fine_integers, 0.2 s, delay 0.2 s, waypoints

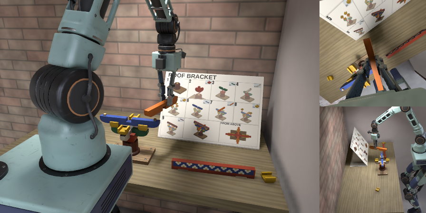R 492 -103 232, 0 0 -100, -34 -94 0, 19. Base. Camera -363 -284 524, 91 22 -35, 24 -97 0
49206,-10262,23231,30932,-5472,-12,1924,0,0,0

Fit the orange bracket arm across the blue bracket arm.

46758,-1830,23238,31416,-1149,-182,1083,-15,-10,-1
